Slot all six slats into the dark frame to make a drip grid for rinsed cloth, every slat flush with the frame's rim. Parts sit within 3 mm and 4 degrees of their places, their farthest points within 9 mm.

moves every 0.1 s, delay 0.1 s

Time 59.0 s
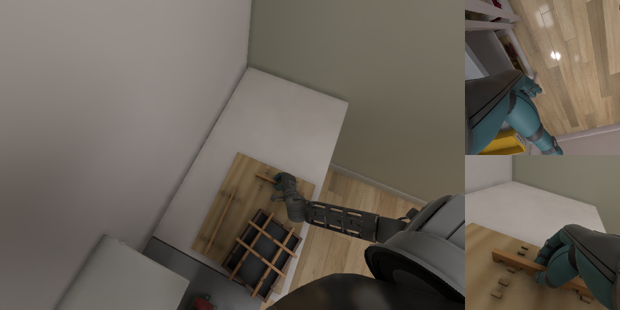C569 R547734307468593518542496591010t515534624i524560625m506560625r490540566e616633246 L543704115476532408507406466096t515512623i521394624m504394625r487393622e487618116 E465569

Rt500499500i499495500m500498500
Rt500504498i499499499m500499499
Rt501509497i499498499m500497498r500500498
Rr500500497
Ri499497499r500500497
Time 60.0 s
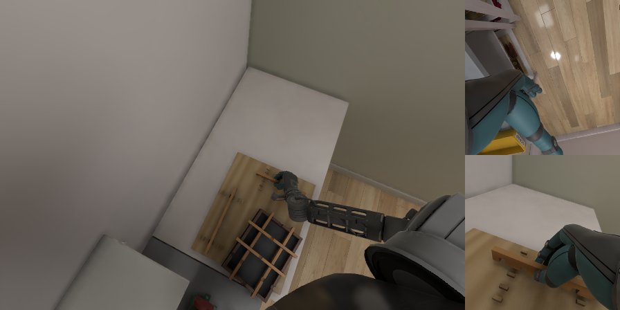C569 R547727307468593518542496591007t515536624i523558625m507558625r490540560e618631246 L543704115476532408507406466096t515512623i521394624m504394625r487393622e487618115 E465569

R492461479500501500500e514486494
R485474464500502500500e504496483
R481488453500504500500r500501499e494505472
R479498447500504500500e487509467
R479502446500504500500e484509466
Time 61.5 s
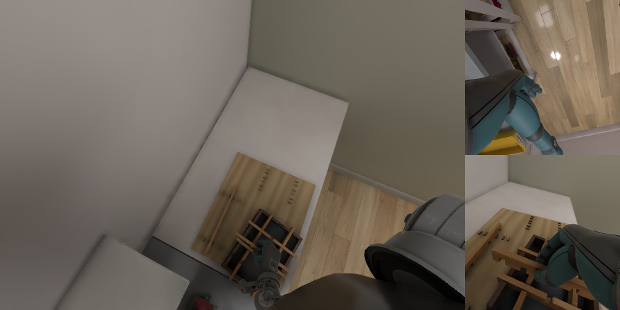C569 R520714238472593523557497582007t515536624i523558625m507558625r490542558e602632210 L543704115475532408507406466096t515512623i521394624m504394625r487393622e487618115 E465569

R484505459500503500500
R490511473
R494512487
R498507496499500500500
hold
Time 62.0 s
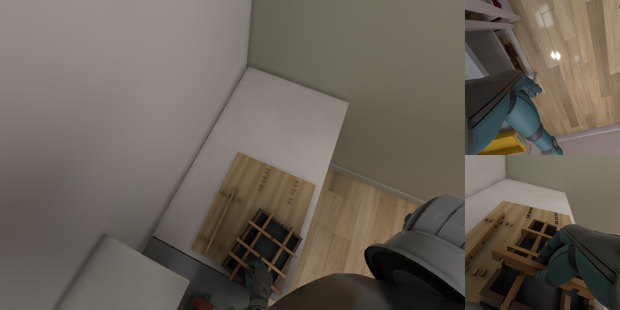C569 R514718223472593524559496580007t515536624i523558625m507558625r490542558e591632202 L543704115475532408507406466096t515512623i521394624m504394625r487393622e487618115 E465569

hold
hold
R500502500500500499500
R500504500500499498500
R500506500
R500508500500500499500
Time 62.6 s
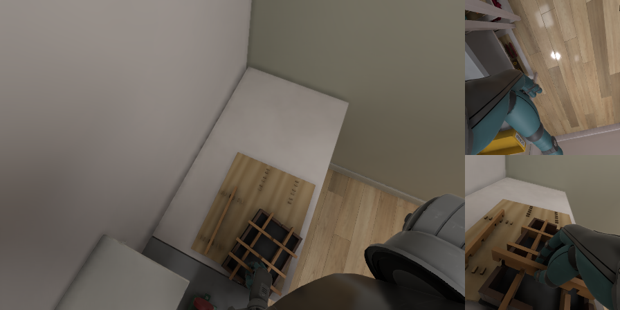C569 R514718223473593524559497580007t515536624i523558625m507558625r490542558e590632202 L543704115476532408507406466096t515512623i521394624m504394625r487393622e487618115 E465569

R500509500
R500509500
R500506500
Rt500506498i500497499m499496498r500501500
hold
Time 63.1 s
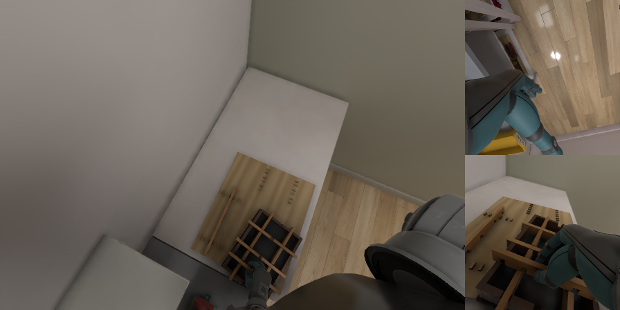C569 R514722223474594524559496581007t515536624i523558625m507558625r490542558e588634203 L543704115476532408507406466096t515512623i521394624m504394625r487393622e487618115 E465569

hold
R499502501
R498503502501500500500
R497504502
R497505502
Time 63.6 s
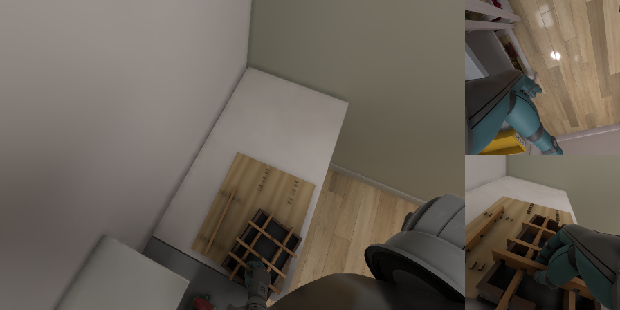C569 R513723223474594524559495581007t515536624i524558625m506557625r490543558e587634203 L543704115476532408507406466096t515512623i521394624m504394625r487393622e487618116 E465569

R497507502e495505506
R498509502e495507509
R499510501e495508511
R499511501e495507510
R500511501e495505507
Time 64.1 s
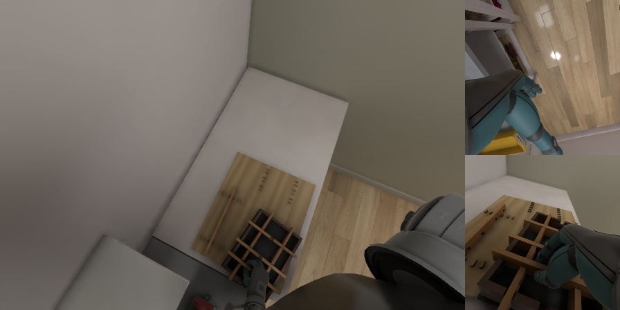C569 R512727224474593525559495580007t515536624i524558625m506557625r490543558e585636206 L543704115475532408507406466096t515512623i521394624m504394625r487393622e487618116 E465569

R501508500e496503503
R500504500
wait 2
R501501500t500505499i500498499m500497499
R501500500t500502500i500499500m500499500
Rt500499500i500501500m500501500
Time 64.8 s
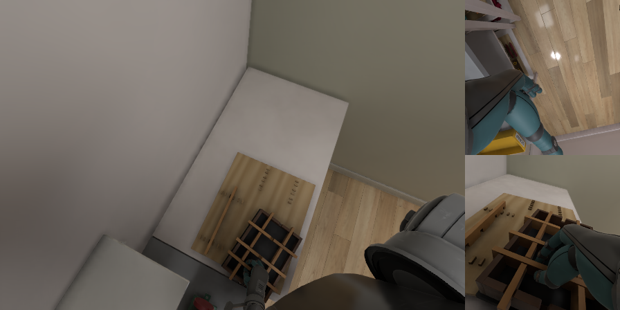C569 R512729224474593525559495581007t515536624i524558625m506557625r490543558e584638207 L543704115476532408507406466096t515512623i521394624m504394625r487393622e487618116 E465569

Rt500497500i500503500m500503500
Rt500496500i500505500m500505500
R500499500i500504500m500504500
R499489500t500498500r500499502
R499480501500499499500i500501500m500501500r500499505
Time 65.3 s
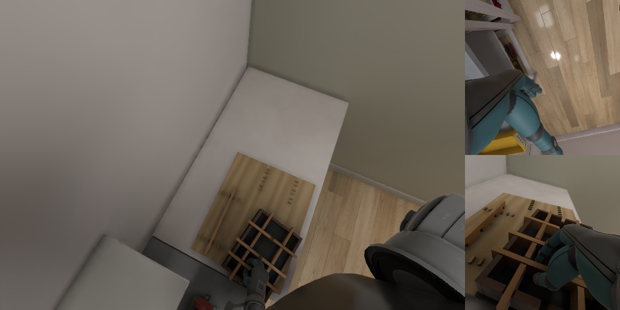C569 R513729224474593525559495581016t515532624i524562625m506562625r490543558e584638207 L543704115476532408507406466096t515512623i521394624m504394625r487393622e487618115 E465569

R497475505500495497500t500499500m500501500r500498506
R494476511501490495500r500499505
R491484516502485493500t500499500r500499503
R490494518502482492500r500500502
R489499520502482492500
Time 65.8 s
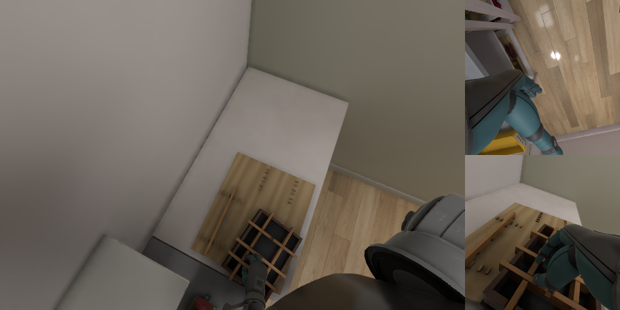C569 R510719228478595522545490589018t515530624i524563625m506563625r490540565e590636208 L543704115476532408507406466096t515512623i521394624m504394625r487393622e487618116 E465569

R490500520502482492500r500500501
R490500519502482492500
R490501519502481492500
R489500519502481492500
R490500519502482492500
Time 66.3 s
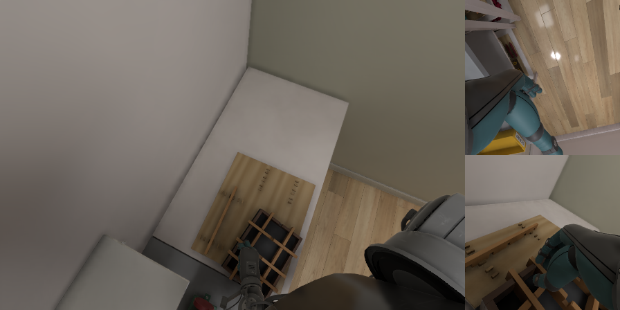C569 R505719238486597520512482598018t515530624i524563625m506563625r490540566e592640217 L543704115476532408507406466096t515512623i521394624m504394625r487393622e487618115 E465569

R490500519502482492500
R489500519502482492500e503506523
R490501519502482491500
R490500519502482491500
R490500519502481492500
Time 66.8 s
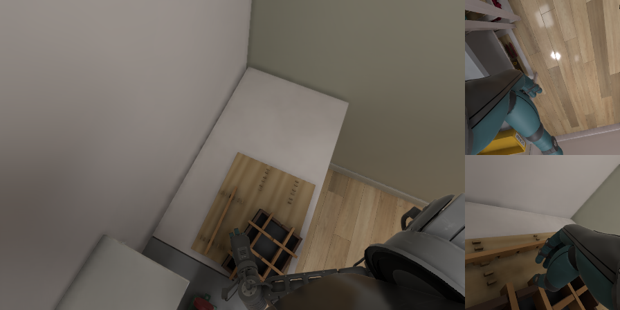C569 R501719248494598520478479595018t515530624i524563625m506563625r490540566e593643227 L543704115476532408507406466096t515512623i521394624m504394625r487393622e487618115 E465569

R489500519502481492500
R489501519502482492500
R489501518501482491500
R490501518501482491500
R490500519502482492500
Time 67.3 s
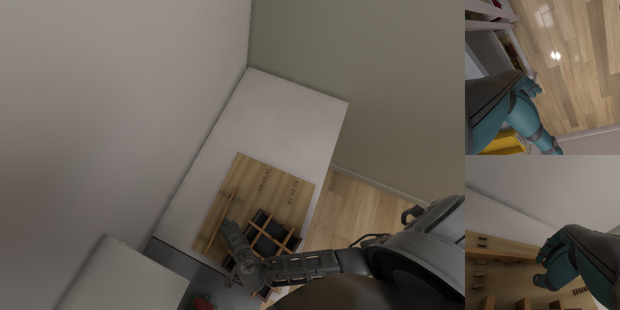C569 R496719257502597522446482582018t515530624i524563625m506563625r490540566e594644238 L543704115476532408507406466096t515512623i521394624m504394625r487393622e487618116 E465569

R490500519502482492500
R490500518502481492500e498501528
R490500518502481492500e496501529
R490501519502482492500e495500528
R490503518501483492500
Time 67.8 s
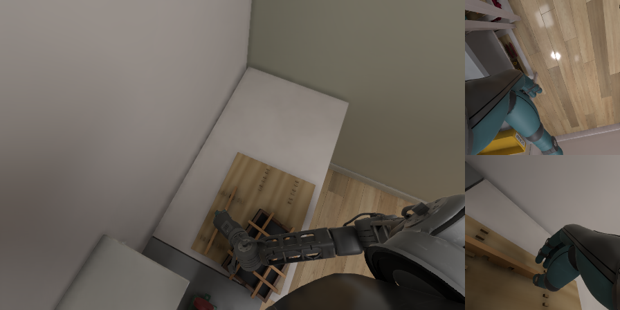C569 R491719267508596528420489559018t515530624i524563625m506563625r490540566e593645250 L543704115476532408507406466096t515512623i521394624m504394625r487393622e487618115 E465569

R491506516501484492500
R495514511501489495500
R497519505500495498500
R500515500500498499500
R499506500
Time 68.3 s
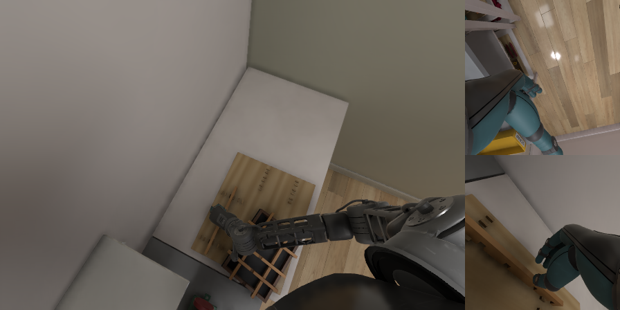C569 R488725272511594531410496543018t515530624i524563625m506563625r490540566e589645259 L543704115476532408507406466096t515512623i521394624m504394625r487393622e487618115 E465569

R500501500500500500500
hold
hold
R501506499
R501512498500501501500
R501515498
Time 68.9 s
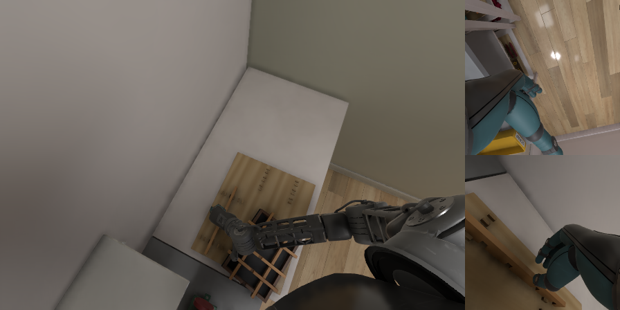C569 R488726272511594532409496542018t515530624i524563625m506563625r490540566e588646259 L543704115476532408507406466096t515512623i521394624m504394625r487393622e487618115 E465569

R500514499t500505500i500495500m500496500
R499513500
R500512500t500505500i500495500m500496500
R500508500t500505500i499495500m500496500
Ri499495500m500496500
